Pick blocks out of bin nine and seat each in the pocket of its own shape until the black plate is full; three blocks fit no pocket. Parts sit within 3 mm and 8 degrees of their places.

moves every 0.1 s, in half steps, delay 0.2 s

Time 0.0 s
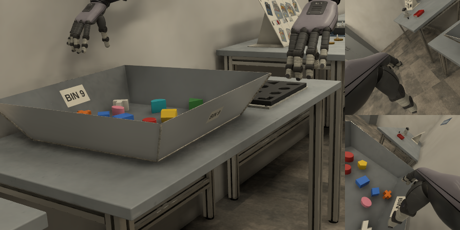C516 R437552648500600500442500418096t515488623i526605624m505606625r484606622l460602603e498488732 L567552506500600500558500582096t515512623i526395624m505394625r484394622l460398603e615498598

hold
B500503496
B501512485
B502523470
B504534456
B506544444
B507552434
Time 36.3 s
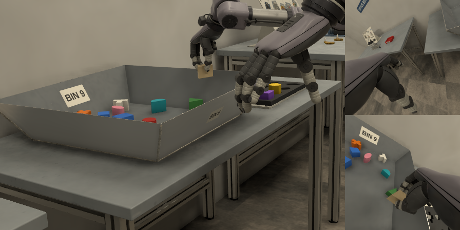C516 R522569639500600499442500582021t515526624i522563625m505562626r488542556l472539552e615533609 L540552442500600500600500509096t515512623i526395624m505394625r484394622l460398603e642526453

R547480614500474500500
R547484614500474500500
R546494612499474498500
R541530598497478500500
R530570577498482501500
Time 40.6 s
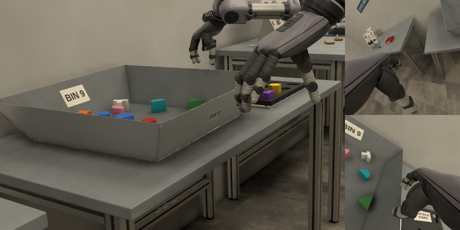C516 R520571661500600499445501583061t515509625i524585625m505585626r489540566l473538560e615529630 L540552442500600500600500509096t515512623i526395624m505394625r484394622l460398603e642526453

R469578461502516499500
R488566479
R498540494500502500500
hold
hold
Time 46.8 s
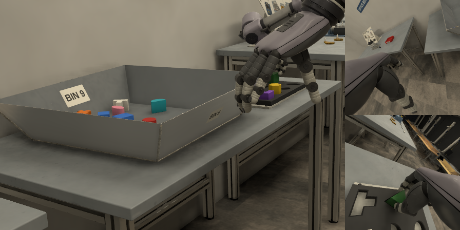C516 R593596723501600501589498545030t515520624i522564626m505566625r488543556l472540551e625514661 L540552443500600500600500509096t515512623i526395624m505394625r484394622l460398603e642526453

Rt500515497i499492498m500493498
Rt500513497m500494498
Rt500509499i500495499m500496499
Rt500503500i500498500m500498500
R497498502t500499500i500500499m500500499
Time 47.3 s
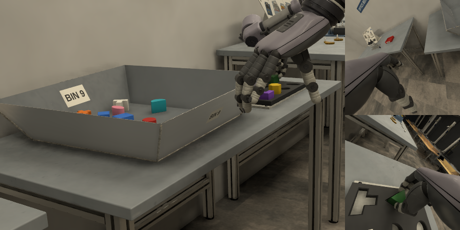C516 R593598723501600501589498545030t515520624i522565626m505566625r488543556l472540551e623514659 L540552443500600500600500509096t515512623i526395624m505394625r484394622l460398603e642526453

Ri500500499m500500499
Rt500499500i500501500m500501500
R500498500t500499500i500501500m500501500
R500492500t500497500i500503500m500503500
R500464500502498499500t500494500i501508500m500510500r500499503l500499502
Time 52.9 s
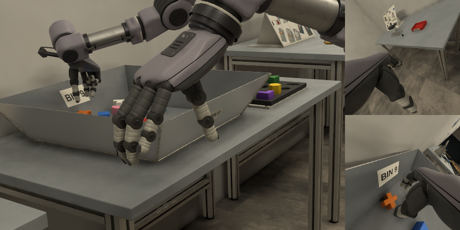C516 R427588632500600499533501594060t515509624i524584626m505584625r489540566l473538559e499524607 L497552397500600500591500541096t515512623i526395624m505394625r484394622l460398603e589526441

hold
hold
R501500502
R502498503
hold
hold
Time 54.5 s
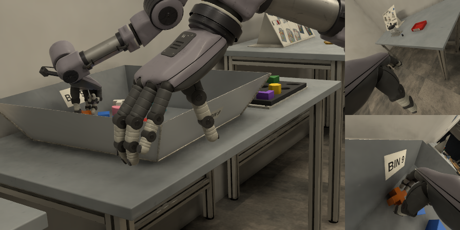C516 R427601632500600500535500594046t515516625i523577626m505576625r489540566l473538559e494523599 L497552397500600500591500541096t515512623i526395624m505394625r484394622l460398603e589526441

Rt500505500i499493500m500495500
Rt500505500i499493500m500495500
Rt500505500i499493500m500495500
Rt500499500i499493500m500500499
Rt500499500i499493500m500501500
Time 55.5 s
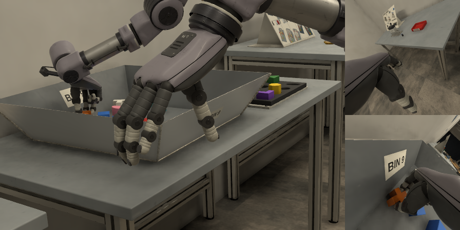C516 R427601633500600500535500594028t515522625i522562626m505568626r489540565l473538559e494523599 L497552397500600500591500541096t515512623i526395624m505394625r484394622l460398603e589526441

R500462500i500495498l500500498
R504428499500498500500t501512497r500500497l500500498
R522408496500488500500t501513497i500495498r500501497l500500498
R541398492500476500500t501515497i500494498m500492497l500501498
R561400486499466498500m500491497r500501498l500501498
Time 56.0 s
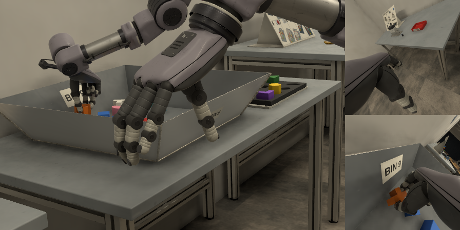C516 R427594632500600500535500594027t515523624i522562625m505568626r489540560l473538555e498524604 L497552397500600500591500541096t515512623i526395624m505394625r484394622l460398603e589526440

R575402481500456497500r500501498l500501498
R575416481500454497500t501515496l500501498
R567436484499462498500r500501499
R543460488498474497500
R516486496
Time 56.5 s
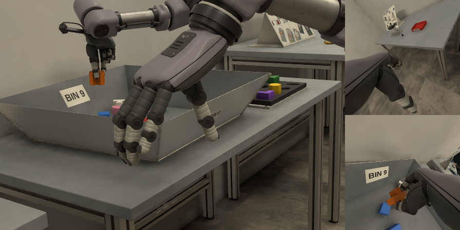C516 R444566628499600501500499600027t515524624i522562625m505568626r488542557l472539552e524520631 L497552397500600500591500541096t515512623i526395624m505394625r484394622l460398603e590526440

R500496497499498498500
hold
R500500500
B496498495
R500500500 B488495484
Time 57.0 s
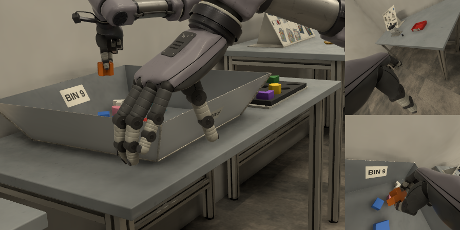C516 R448563627500600500492500600026t515524624i522562625m505568626r488542556l472539551e526518634 L497552397500600500591500541096t515512623i526395624m505394625r484394622l460398603e589526441

B478490469
B469486454
B461483443
B455481435
B451479429
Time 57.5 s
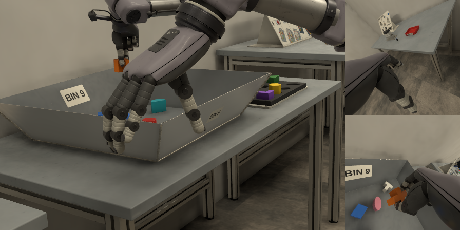C516 R462563643500600500501500600026t515524624i522562625m505568626r488542556l472539551e540518644 L492552410500600500594500533096t515512623i526395624m505394625r484394622l460398603e587526446

B450479427
B449479427
B452480431
B459483440
B466486450
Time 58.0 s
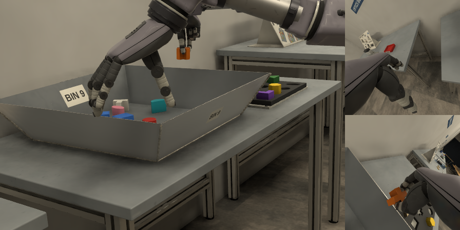C516 R514563687500600500527500596026t515524624i522562625m505568626r488542556l472539551e590518667 L482552454500600500600500508096t515512623i526395624m505394625r484394622l460398603e584526463

Rt501515497m500490496r500501499l500501499 B474489462
B485493477
B494497490
hold
hold
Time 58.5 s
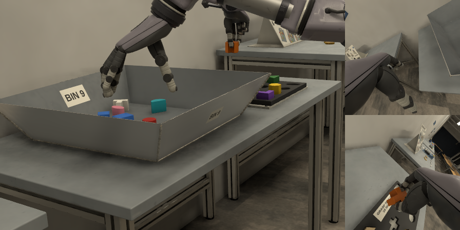C516 R554563707500600500542500591027t515523624i522561625m505568625r488543556l472540551e625518674 L483552483500600500600500491096t515512623i526395624m505394625r484394622l460398603e585526475

hold
hold
hold
hold
R517520483500486500500
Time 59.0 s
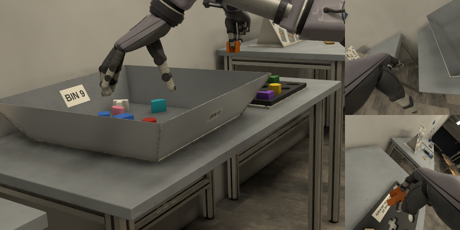C516 R554563707500600500543500590027t515523624i522561625m505568625r488543555l472540550e625518674 L483552483500600500600500491096t515512623i526395624m505394625r484394622l460398603e584526474

R537542466500470500500
R553564450500460500500
R555576446498456501500
R550588449498458501500
R544592458498466501500
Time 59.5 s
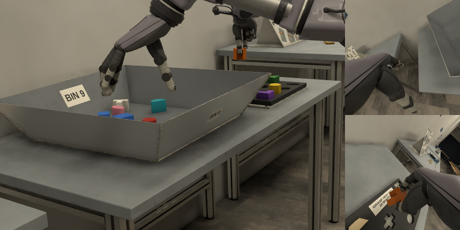C516 R561571701501600500526500597027t515523624i522561625m505568625r488543555l472540550e636519668 L483552483500600500600500491096t515512623i526395624m505394625r484394622l460398603e584526475

R530584473501478502500
R513566488501490502500
R502538496
R499512498498498501500
hold
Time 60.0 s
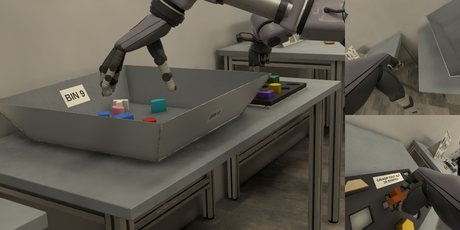C516 R570592692500600500500500600027t515523624i522561625m505568625r488543555l472540550e648522651 L483552483500600500600500491096t515512623i526395624m505394625r484394622l460398603e584526475

hold
hold
hold
R498500501
hold
hold
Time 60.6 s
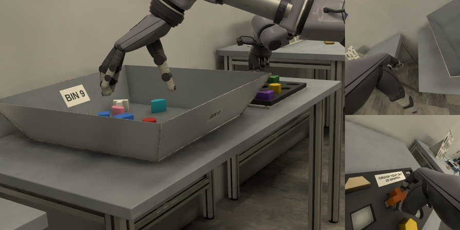C516 R570594691500600499499501600027t515523624i522561625m505568625r488543555l472540550e647522651 L483552483500600500600500491096t515512623i526395624m505394625r484394622l460398603e584526475

hold
R500504500499502498500i500496499
R500508500
R499514498499502496500
R499518498
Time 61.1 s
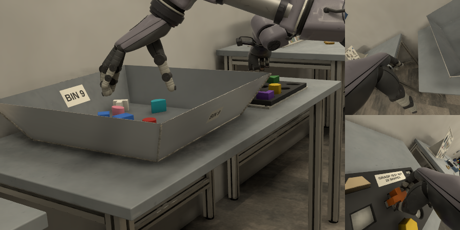C516 R570595692501600499500501600027t515523624i522562625m505568625r488543555l472540550e647522651 L483552483500600500600500491096t515512623i526395624m505394625r484394622l460398603e584526475

R499524498
R500526500
R500516500
R500504500
hold
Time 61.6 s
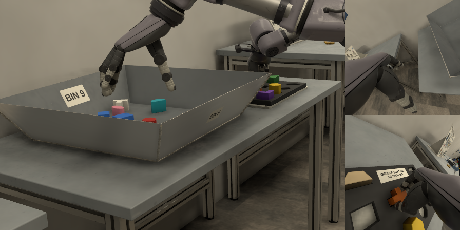C516 R570600691503600499501501600027t515523624i522562625m505568625r488543555l472540550e644525648 L483552483500600500600500491096t515512623i526395624m505394625r484394622l460398603e584526475

hold
R500502500t501508498i500498499m500495498
Rt501500500i500499500m500499500
Rt500499500i500501500m500501500
hold
Rt499500500i500502500m500501500
R500494500t500499500i500502500m500501500
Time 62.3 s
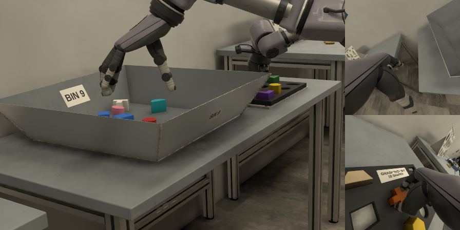C516 R570601691502600499501501600030t515521625i522562625m505569625r488543555l472540550e644525648 L483552483500600500600500491096t515512623i526395624m505394625r484394622l460398603e584526475

R498462501t500495500i501506500m500505500
R493426500t500492500i501512500m500509500r500498505l500499504
R467406489500496500500t500492500i501513500m500509500r500499505l500499505
R438402476500490500500t500497500m500504500r500499505l500499505
R406418462500486500500t500501500r500499505l500499504
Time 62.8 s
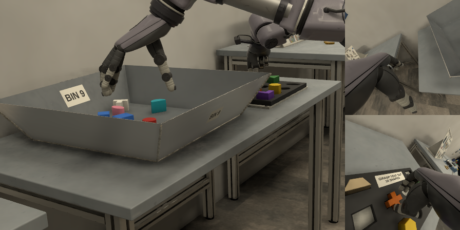C516 R569590691502600499500501600044t515515625i523572625m505576625r488542558l472540553e646523651 L483552483500600500600500491096t515512623i526395624m505394625r484394622l460398603e584526475

R391442455500484500500r500499505l500499504
R378458450498482501500r500499504l500499503
R378472450500482500500r500499502
R376480451501482502500
R375486449500482503500
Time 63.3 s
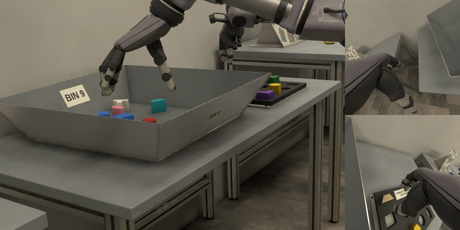C516 R542572680502600499486501599049t515515625i523578625m505579625r489541565l473538559e628532642 L483552483500600500600500491096t515512623i526395624m505394625r484394622l460398603e585526475

R372492449500482503500
R376498451501482502500
R379508451501482502500
R378520450500482503500
R386542454500482503500
